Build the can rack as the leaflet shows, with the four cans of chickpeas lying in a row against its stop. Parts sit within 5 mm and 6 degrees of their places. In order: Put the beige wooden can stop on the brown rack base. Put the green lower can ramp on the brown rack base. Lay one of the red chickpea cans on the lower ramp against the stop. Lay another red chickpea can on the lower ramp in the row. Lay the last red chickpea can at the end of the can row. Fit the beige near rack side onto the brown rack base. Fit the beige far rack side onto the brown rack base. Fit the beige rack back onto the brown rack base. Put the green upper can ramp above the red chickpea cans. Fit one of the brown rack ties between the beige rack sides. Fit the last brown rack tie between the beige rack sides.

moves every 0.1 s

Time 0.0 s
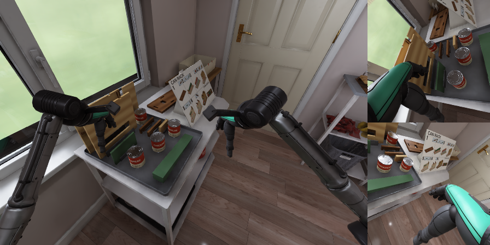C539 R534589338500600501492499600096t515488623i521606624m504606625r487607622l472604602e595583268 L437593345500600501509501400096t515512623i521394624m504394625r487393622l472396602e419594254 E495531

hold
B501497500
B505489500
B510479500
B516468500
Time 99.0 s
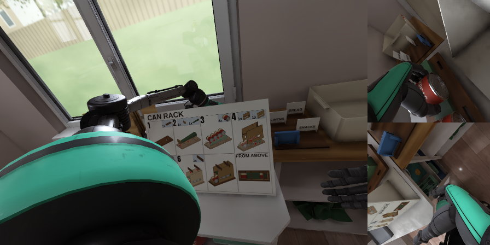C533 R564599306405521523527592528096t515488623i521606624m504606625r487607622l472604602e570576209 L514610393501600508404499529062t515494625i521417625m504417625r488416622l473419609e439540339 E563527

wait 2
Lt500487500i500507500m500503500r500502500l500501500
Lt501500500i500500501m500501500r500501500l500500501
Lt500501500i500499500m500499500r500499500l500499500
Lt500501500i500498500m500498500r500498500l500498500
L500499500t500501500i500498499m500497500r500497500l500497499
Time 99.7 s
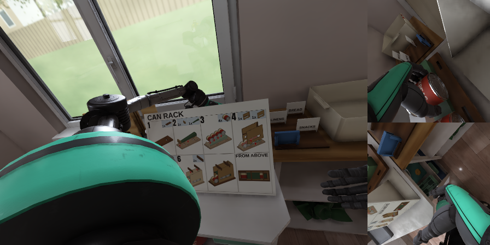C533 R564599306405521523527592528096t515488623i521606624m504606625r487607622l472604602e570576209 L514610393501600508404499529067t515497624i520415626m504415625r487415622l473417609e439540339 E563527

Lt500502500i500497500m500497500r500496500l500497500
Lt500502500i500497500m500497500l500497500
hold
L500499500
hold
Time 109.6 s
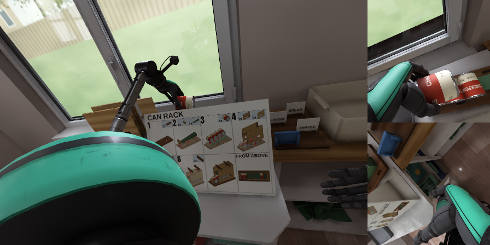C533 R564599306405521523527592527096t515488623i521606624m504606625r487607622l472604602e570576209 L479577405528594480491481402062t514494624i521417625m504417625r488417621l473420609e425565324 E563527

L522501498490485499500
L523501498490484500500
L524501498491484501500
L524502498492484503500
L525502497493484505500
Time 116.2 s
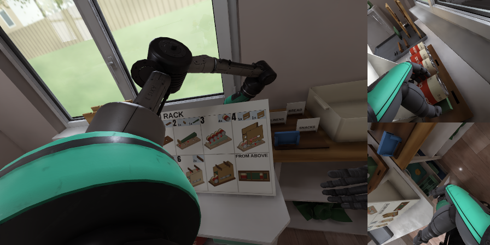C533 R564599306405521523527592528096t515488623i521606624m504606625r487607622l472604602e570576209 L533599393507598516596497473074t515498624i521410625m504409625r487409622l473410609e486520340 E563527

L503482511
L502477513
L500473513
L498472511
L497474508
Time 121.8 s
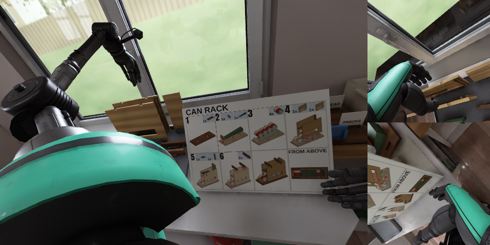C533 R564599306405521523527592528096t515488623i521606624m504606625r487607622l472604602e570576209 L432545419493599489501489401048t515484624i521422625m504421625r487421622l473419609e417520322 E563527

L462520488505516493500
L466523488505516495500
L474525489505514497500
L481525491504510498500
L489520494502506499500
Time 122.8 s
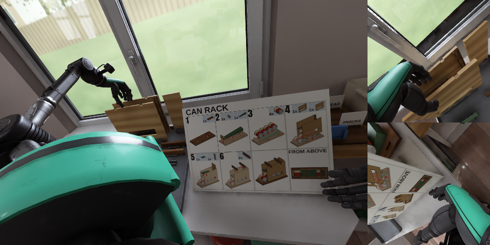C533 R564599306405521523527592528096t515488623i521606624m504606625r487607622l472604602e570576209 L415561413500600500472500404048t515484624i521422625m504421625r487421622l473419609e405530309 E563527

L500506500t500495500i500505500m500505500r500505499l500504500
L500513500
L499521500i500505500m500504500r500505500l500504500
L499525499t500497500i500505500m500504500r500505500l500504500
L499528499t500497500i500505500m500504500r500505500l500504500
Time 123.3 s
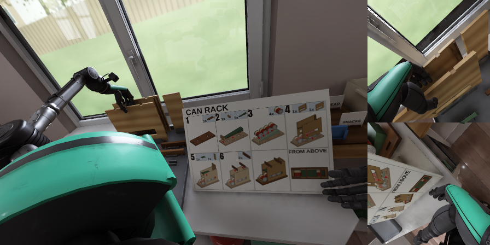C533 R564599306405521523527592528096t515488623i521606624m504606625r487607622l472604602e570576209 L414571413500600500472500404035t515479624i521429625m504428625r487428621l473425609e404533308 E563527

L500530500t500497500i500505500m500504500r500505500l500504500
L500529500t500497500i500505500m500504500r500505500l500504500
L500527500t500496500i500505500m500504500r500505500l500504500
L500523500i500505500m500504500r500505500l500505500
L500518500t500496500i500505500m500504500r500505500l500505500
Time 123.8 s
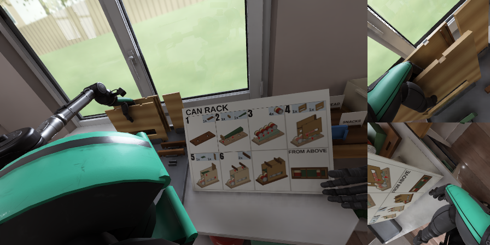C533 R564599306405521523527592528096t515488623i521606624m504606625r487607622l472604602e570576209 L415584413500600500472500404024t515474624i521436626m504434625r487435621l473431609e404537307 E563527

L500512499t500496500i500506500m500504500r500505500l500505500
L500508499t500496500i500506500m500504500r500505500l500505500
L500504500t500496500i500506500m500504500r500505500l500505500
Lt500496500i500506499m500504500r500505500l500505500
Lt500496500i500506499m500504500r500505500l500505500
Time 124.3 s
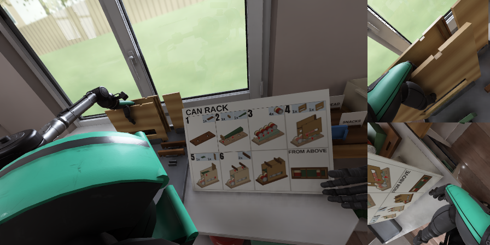C533 R564599306405521523527592528096t515488623i521606624m504606625r487607622l472604602e570576209 L415588413500600500472500404011t515469624i521445625m504440625r487443622l473440609e404538307 E563527

Lt500501500i500504500m500505500r500505500l500505500
Li499500500m500505500r500504500l500505500
Lm500505500l500504500
Lm500505500
Lt500492499i500505499m500500499r500503500l500504500
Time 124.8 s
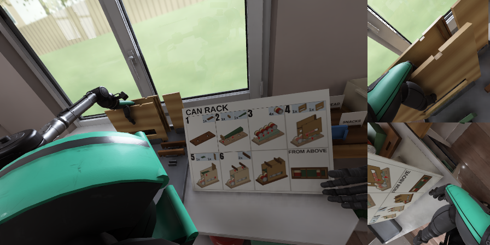C533 R564599306405521523527592528096t515488623i521606624m504606625r487607622l472604602e570576209 L415588413500600500472500404008t515470624i520446625m504448625r487449622l473447609e404538307 E563527

Lt501486497i500509498m500500499r500501500l500501500
Lt501482495i500511497m500501499r500503500l500503500
R500499500 Lt501484495i499511496m500502499
R502495502501500501500e503494501 Lt501483495i499513495m500504499r500503500l500503500
R504489505502500502500e506488502 L500499500r501503499
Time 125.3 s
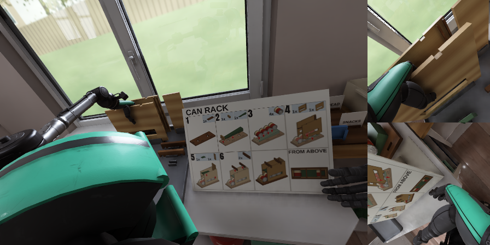C533 R565598307405520523526592528096t515488623i521606624m504606625r487607622l472604602e570575210 L415588413500600500472500404004t515468625i522448626m504449624r487451622l473451610e404538307 E563527

R506486506502500502500e508485503 L500494499m500502499r501504498
R506487506502500502500e507485504 L500487499t501482494
R507483507502501501500e507483504 L501478499
R508479508502501500500e507481505 L504474499500500499500
R509478508502501499500e507480505 L511473496
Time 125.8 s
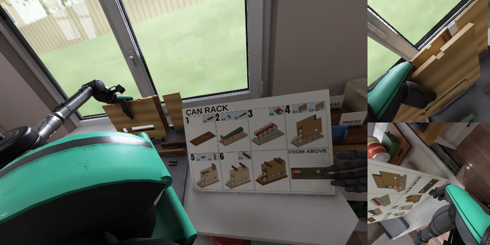C533 R568589311404517524525592531096t515488623i521606624m504606625r487607622l472604602e574566212 L416579413501600500473500404004t516468625i523448626m504449624r487452622l473451610e403536307 E563527

R509478508502502499500e506479505 L521475494499501499500
R509476509502503498500e505478505 L533479491498502499500
R509475510501503497500e504477506 L544484488497503498500
R509475510500503497500e504476507 L551490486497504498500t500482494i497513494r501502499
R510475510500504497500e503476506 L554495486497505499500
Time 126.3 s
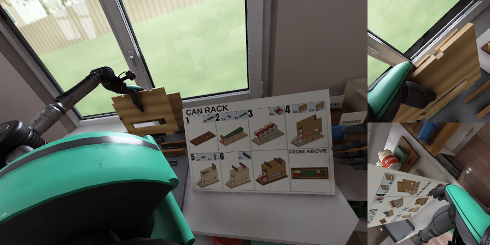C533 R573577316407521529530590532096t515488623i521606624m504606625r487607622l472604602e576554215 L437571407502600496468497405004t516468625i522448626m504449624r488452622l473451610e403532306 E563527

R510475510500504496500e501475505 L555497486498505499500
R509475509500505496500e501476505 L554498485498504499500
R508475510500505496500e499475505 L554498485498504499500
R508475510500505495500e498476505 L554498486498504499500
R509476510500506495500e498476505 L554499485499503498500
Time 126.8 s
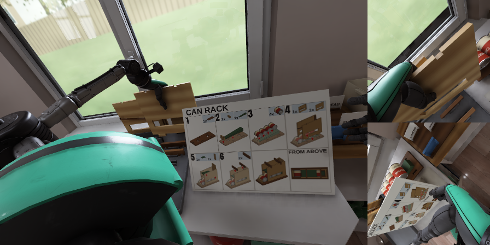C533 R578564322411528537540587528096t515488623i521606624m504606625r487607622l472604602e576541218 L465571400503600493461494408004t516467625i521448626m504449624r488452622l473451610e406530310 E563527

R509476510500507495500e497477504 L555499485499503498500
R508475510500507494500e495477505 L555498484499503499500
R507476510500506494500e492477506 L554498483499503499500
R506478509500505494500e491479506 L553498483
R506480508500505494500e492481505 L553498484500501499500
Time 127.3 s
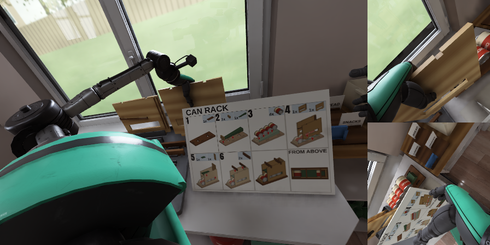C533 R582554327419536545550583524096t515488623i521606624m504606625r487607622l472604602e573529221 L492571392505600491457494410004t516467625i521448626m504449624r488452622l473451610e413529320 E563527

R505482507500505494500e492484504 L554498483500501499500
R505483507500505494500 L554498483
R503485506501503494500 L553497483501500499500
R503491503500502495500 L552500483
R502493503500502496500 L554501483502499500500
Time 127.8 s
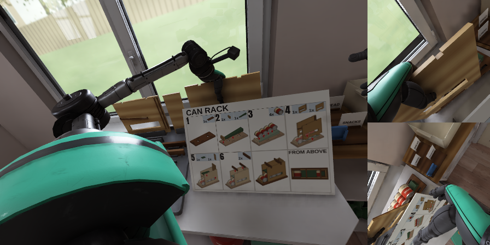C533 R584546331426545551561577520096t515488623i521606624m504606625r487607622l472604602e569523224 L523571382506600492456495410004t516467625i521448626m504449624r488452622l473451610e428532332 E563527

R502493502500502496500 L554503484503498500500
R501495501 L552506486503498501500
L548509489504498503500
L540512493504498503500
L530513496504499502500
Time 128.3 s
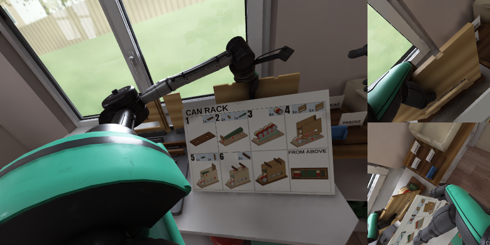C533 R585545331429547552563575519096t515488623i521606624m504606625r487607622l472604602e568522225 L547577377502600498460499408004t516467625i521448626m504449624r488452622l473451610e450540342 E563527

L517512499
L507509501501500501500
L501505501
hold
hold
hold
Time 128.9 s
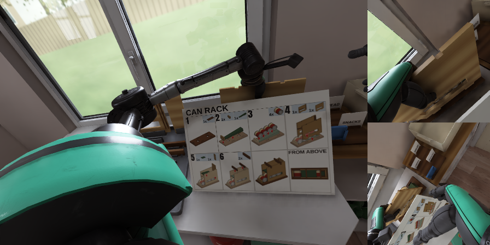C533 R585545331428547552563575519096t515488623i521606624m504606625r487607622l472604602e568522225 L550580378501600500460500408004t516467625i521448626m504449624r488452622l473451610e455542343 E563527

hold
hold
L500498500t499483494i498514495m501501500
R499499499
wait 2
Lt501482494i501512495r500502499
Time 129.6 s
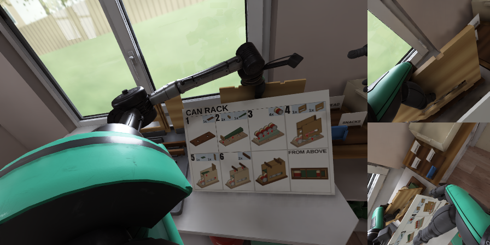C533 R585545331428547552563575519096t515488623i521606624m504606625r487607622l472604602e569522224 L551580378501600500460500408004t514468625i519449626m505449625r488452622l473451610e455542343 E563527

hold
L500499500500499500500
L500500502
L501501503500499499500t502480494i499509496m500499500
L501501503500499499500
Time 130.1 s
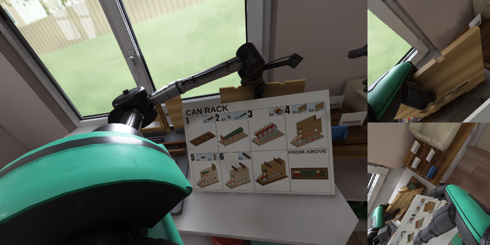C533 R585545331428547552563575519096t515488623i521606624m504606625r487607622l472604602e569522224 L551581379501600500461500408005t514469625i521451625m505449624r487451622l473451610e456542343 E563527

L501501502500499499500t503480494m500502499
L500501502
L500501503
L501501504
hold
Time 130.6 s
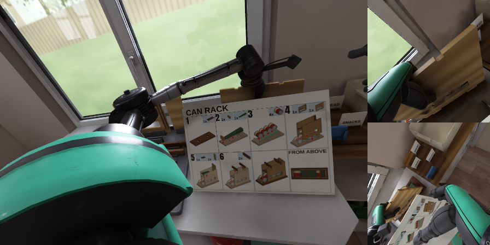C533 R585545331428547552563575519096t515488623i521606624m504606625r487607622l472604602e569522224 L551582380502600499462500408004t515470625i521451625m505450624r487452622l473451610e456542343 E563527

hold
hold
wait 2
L498498499
L497498497
hold
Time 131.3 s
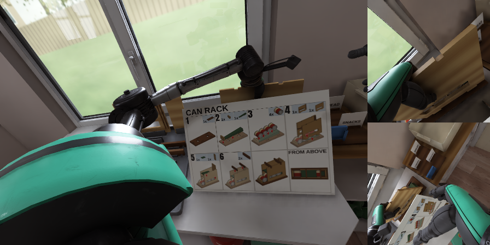C533 R585545331428547552563575519096t515488623i521606624m504606625r487607622l472604602e569522224 L551582380502600500462500408004t515470625i521451625m505450624r487452622l473451610e456542343 E563527

hold
hold
L500499500500498500500
L500500500500497501500
L501500500500497502500
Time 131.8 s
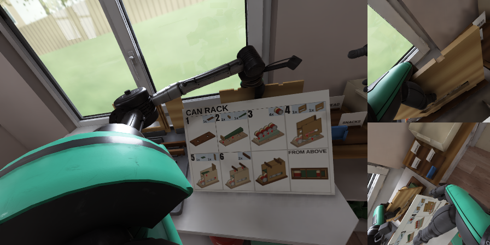C533 R585545331428547552563575519096t515488623i521606624m504606625r487607622l472604602e569522224 L551583380501600499465500407004t515470625i521451625m505450624r487452622l473451610e456543343 E563527

L501499500501497502500
hold
L500498499500499500500
hold
hold
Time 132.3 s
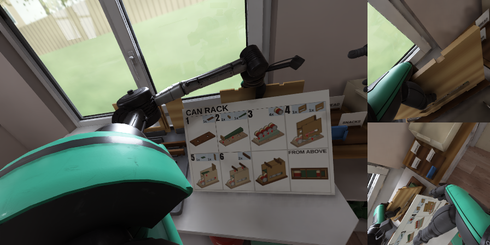C533 R585545331428547552563575519096t515488623i521606624m504606625r487607622l472604602e569522224 L551583380500600500467500406004t515470625i521451625m505450624r487452622l473451610e458543343 E563527

hold
L499499500499499500500
L499499501
L500498501499499500500t503479494
hold
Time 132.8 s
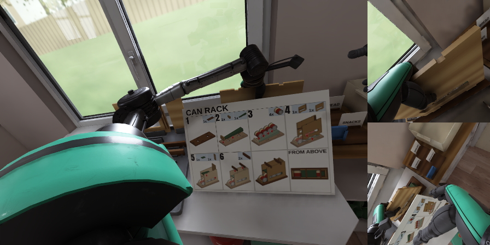C533 R585545331428547552563575519096t515488623i521606624m504606625r487607622l472604602e569522224 L551583380500600499468499405004t515470625i521451625m505450624r487452622l473451610e458543343 E563527

hold
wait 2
L499499499
L499501499
L499503500
L499504500
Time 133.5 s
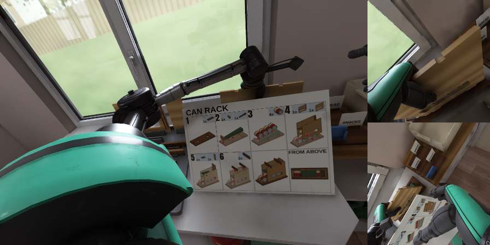C533 R585545331428547552563575519096t515488623i521606624m504606625r487607622l472604602e569522224 L551584380500600499468499405004t515469625i521451625m505450624r487452622l473451610e458543343 E563527

L499504500
L500504499
L500503499
L500503500t504479493m499500500
L500503500500500501500
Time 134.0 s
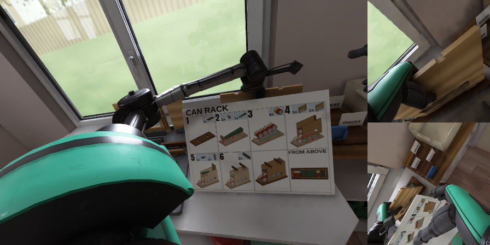C533 R585545331428547552563575519096t515488623i521606624m504606625r487607622l472604602e569522224 L551587380500600499468499405004t515469625i521451625m504450624r487451622l473451610e458544343 E563527

L500503500
L500503499
L500502499
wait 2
L500500500
hold
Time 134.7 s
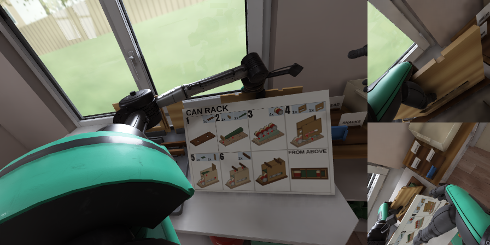C533 R585545331428547552563575519096t515488623i521606624m504606625r487607622l472604602e569522224 L551588381499600499468498405004t515469625i521451625m504449624r487451622l473451610e459544344 E563527

L500500501499500500500
R500499500 L501500502
L501499503498500500500
L501499504498500501500
L501499504498500501500e504496501
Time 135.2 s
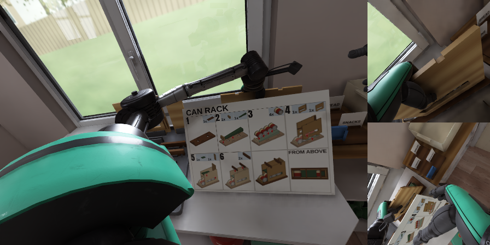C533 R585545331428547552563575519096t515488623i521606624m504606625r487607622l472604602e569522225 L551588382498600496468495405004t515469625i521451625m504449624r487451622l473451610e460544344 E563527

hold
Li499508497m501502499r501503498
hold
hold
L500499499501500499500
L500499498502500499500m500501500r500502499
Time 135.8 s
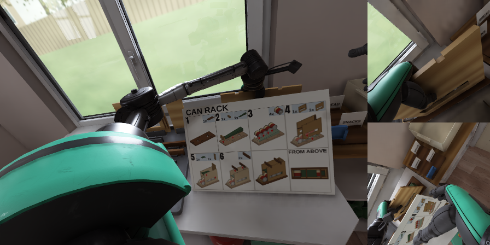C533 R585545331428547552563575519096t515488623i521606624m504606625r487607622l472604602e568521225 L551588382498600495468495405004t515469625i522450625m504450624r488451622l473451610e460543344 E563527

L499499497502500499500
L499499496502500499500
L499499496502500499500
hold
hold
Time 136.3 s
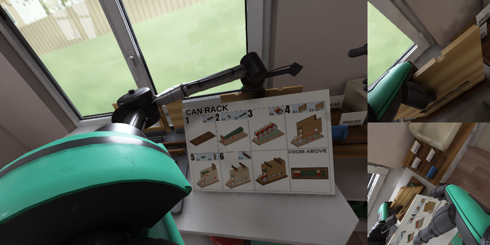C533 R585545331428547552563575519096t515488623i521606624m504606625r487607622l472604602e569521224 L551588380500600499468499405004t515469625i522450625m504449625r487451622l473451610e458543343 E563527

hold
Lt502489497i499505498m500501499r500501499
Lt501500500i500499500m500501500r500501500
Lt500501500m500499500r500499500l500499500
Lt500501500i500498501m500498500r500498500l500498500
Lt500501499i500497501m500497500r500497500l500497500
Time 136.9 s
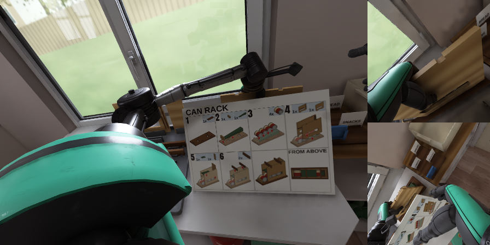C533 R585545331428547552563575519096t515488623i521606624m504606625r487607622l472604602e568521224 L551588381500600499468499405008t515472625i521449626m504448624r487450622l473450610e458543344 E563527

Lt500501499i500496501m500496500r500496500l500496500
Lt500506499i500492499m500489500r500489500l500489500
Lt500508500i500483501m500486501r500485500l499485500
L500495500t500501500i500489500m500494501r500492500l500494500
L499486500t500502500i500490499m500494500r500492500l500490500
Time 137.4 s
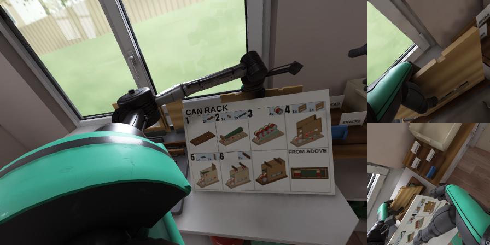C533 R585545331428547552563575519096t515488623i521606624m504606625r487607622l472604602e568521224 L551587381500600499468499405028t515478624i521435627m504435625r487436622l473437610e458543344 E563527

L499475500t500507500i500490499m500491500r500490500l500487500
L499464500t500512500i500487499m500487500r500486500l499485500
L498456500t500508500l500489499
L494451501t500502500m500495500
L487452505501500500500t500498500
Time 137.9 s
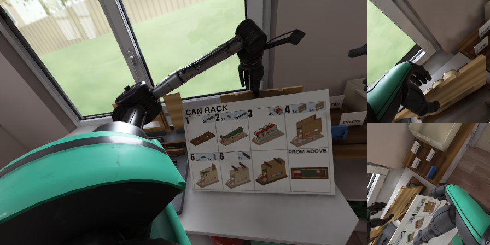C533 R585545331428547552563575519096t515488623i521606624m504606625r487607622l472604602e568522225 L549566381500600499468499405050t515487624i521422625m504422625r487421622l473419609e459540344 E563527

L477456509
L467464514
L458472518
L453481520
L451487522
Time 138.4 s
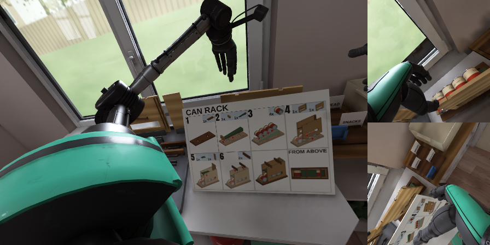C533 R585545331428547552563575519096t515488623i521606624m504606625r487607622l472604602e568522225 L529551390500600500468500405048t515485624i521422625m504422625r487421622l473419609e448536342 E563527

L450491523500500499500
L449494523
L448496522
L448498522
L448499521e474499485
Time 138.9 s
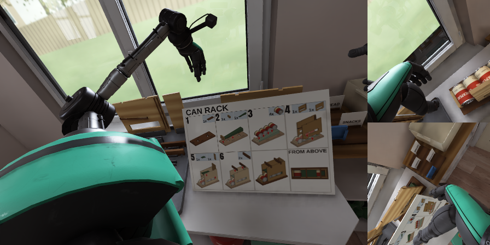C533 R585545331428547552563575519096t515488623i521606624m504606625r487607622l472604602e569522225 L502549402501600500468500405048t515485624i521422625m504422625r487421622l473419609e430533334 E563527

L448499520500499500500
L448499519501499500500
L447500518501499501500
L447500518
L447500518501498500500
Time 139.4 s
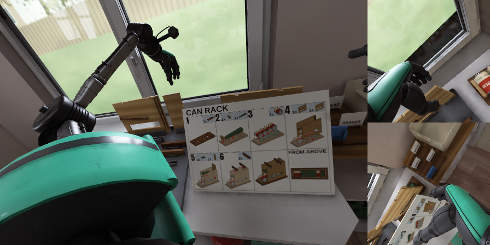C533 R585545331428547552563575519096t515488623i521606624m504606625r487607622l472604602e568522225 L475549412500600501469501405048t515485624i521422625m504422625r487421622l473419609e420532327 E563527

L447500517501498500500
L446501516501499501500
L447502516501499501500
L447503516502498501500e495505495
L447505516
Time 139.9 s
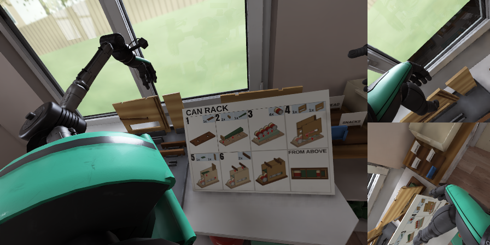C533 R585545331428547552563575519096t515488623i521606624m504606625r487607622l472604602e568521225 L446550421499600503472502404048t515485624i521422625m504422625r487421622l473419609e415533322 E563527

L447507516501499501500
L448508516
L451510516500500500500
L459512514499500500500
L469515512498500500500
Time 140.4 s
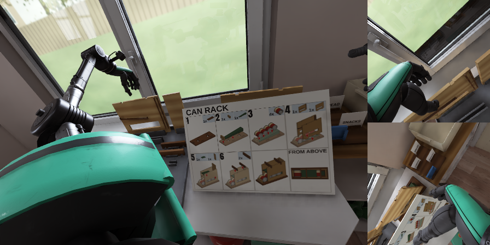C533 R585545331429547552563575519096t515488623i521606624m504606625r487607622l472604602e569521224 L421556429500600501472501404048t515485624i521422625m504422625r487421622l473419609e419533326 E563527

L480515509
L490513505500500500500
L496508502
L499504500
hold
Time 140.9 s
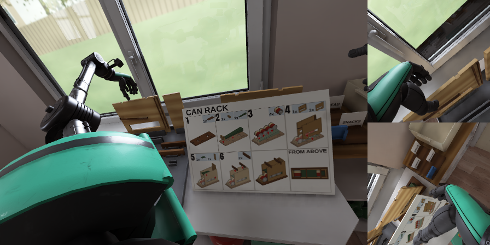C533 R585545331428547552563575519096t515488623i521606624m504606625r487607622l472604602e569522225 L417561431500600500472500404048t515485624i521422625m504422625r487421622l473419609e422533328 E563527

hold
L500499500
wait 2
L500506499t500494500i500505500m500505500r500505500l500506500
L500514499
L499521499499500499500t500495500i500504500m500505500r500505500l500506500
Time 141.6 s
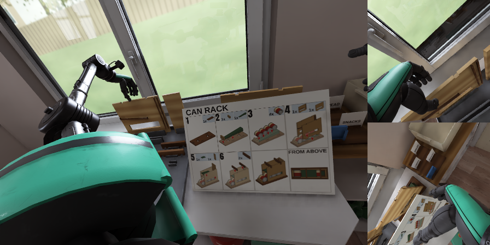C533 R585545331428547552563575519096t515488623i521606624m504606625r487607622l472604602e568522225 L417564431499600500472500404040t515481624i521426625m504426625r487425622l473424609e421534327 E563527

L499525500t500496500i500504500m500505500r500505500l500506500
L500528500t500496500i500504500m500505500r500505500l500505500
L500529500t500496500i500504500m500505500r500505500l500505500
L500529499t500496500i500504500m500505500r500505500l500505500
L500527499t500495500i500504500m500505500r500505500l500505500
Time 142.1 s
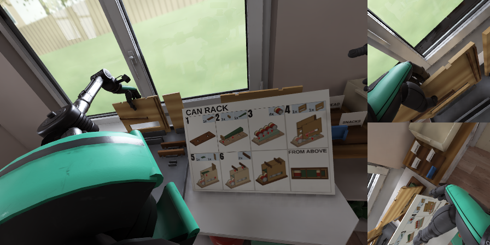C533 R585545331428547552563575519096t515488623i521606624m504606625r487607622l472604602e568521224 L417579430500600499472500404028t515475625i521431625m504433625r487432622l473432609e419538326 E563527

L500523500t500495500i500504500m500505500r500505500l500504500
L499518500t500495500i500504500m500505500r500505500l500505500
L499513500t500495500i500504500m500505500r500505500l500504500
L500508499t500495500i500504500m500505500r500505500l500504500
Lt500495500i500504500m500505500r500506500l500504500
